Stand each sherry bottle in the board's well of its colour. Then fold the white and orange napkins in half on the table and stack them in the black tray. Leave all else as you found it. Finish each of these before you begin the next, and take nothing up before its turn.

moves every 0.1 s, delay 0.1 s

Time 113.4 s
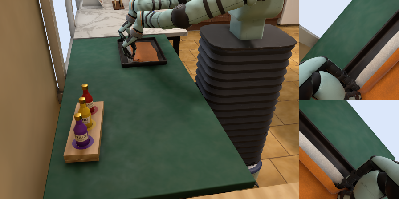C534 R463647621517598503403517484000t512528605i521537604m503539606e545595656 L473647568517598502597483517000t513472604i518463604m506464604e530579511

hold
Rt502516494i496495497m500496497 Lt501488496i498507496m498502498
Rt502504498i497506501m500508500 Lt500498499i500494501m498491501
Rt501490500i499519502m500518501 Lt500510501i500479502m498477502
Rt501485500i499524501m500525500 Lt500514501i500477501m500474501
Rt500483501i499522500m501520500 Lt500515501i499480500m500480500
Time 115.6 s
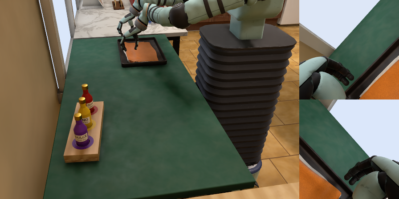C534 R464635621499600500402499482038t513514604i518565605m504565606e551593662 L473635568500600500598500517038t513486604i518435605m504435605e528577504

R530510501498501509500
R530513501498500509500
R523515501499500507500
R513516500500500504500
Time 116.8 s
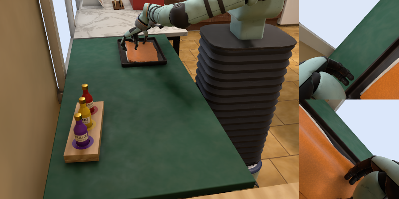C534 R482649621485599497403485483038t512515604i518565605m504566606e574602665 L473635567500600500598500517038t513486604i518435605m504435605e528577504

R509487499t501497501
R505476499t500499500
R502470500
R501470499
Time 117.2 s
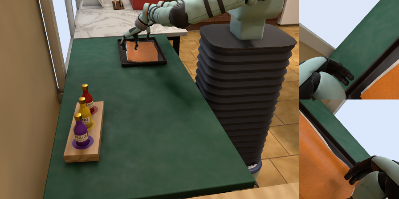C534 R485644621485599497403485483041t513512605i518565605m504566606e576600667 L473635568500600500598500517038t513486604i518435605m504435605e528577504

R500477499
R500488499
hold
hold
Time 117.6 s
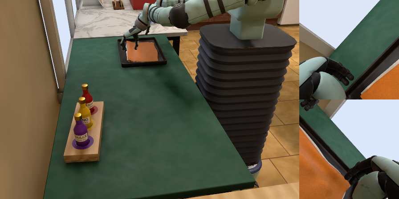C534 R485635621485599497403485483040t513513605i518565605m504566606e575597670 L473635567500600500598500517038t513486604i518435605m504435605e528577504

hold
R504491501500500499500 L511491500t500501500i500499500m500499500e497496496
R507483503501500498500 L521482502
R508478504501500497500 L528477502
R509475504501500496500 L531475503
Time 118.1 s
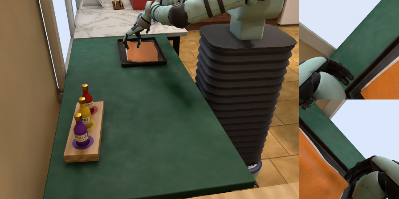C534 R486631622487599498402487483040t513513605i518565605m504566606e574595671 L477632568500600501598500517039t513486604i518435605m504435605e527576502

R509474505501500495500 L532474503499501500500
R508474505501500495500 L532474503
R508474505500500495500 L532474503
R508475504500500496500 L531474503e497492503
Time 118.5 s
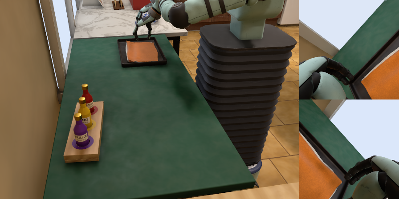C534 R490621625493600499402493483040t513513605i518565605m504566606e572587677 L490621570499600500599501516040t513487604i518434605m504434605e526575499

R508478504501500496500 L528477503e497490504
R507482503501500497500 L523482502
R504489501 L513489501
R501495499500500499500
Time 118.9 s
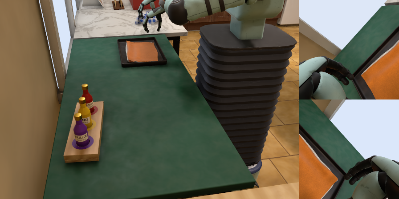C534 R493612627499600500401499483040t513513605i518565605m504566606e571578681 L502612571499600500599501516040t513487604i518434605m504434605e525572500

R500498499 L502498499
hold
hold
L501498499
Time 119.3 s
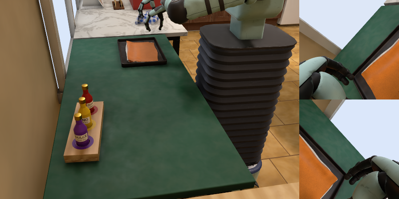C534 R493611627500600500401500483040t513513605i518565605m504566606e570577681 L503611572500600500599500517040t513487604i518434605m504434605e525571500

hold
hold
hold
hold
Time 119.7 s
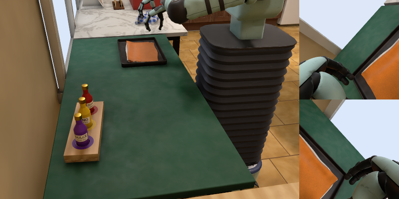C534 R493611627500600500401500483040t513513605i518565605m504566606e570577681 L503611572500600500599500517040t513487604i518434605m504434605e525571500

hold
hold
hold
hold
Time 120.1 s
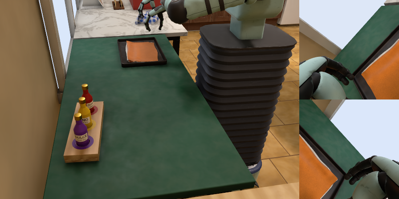C534 R493611627500600500401500483040t513513605i518565605m504566606e570577681 L503611572500600500599500517040t513487604i518434605m504434605e525571500

done
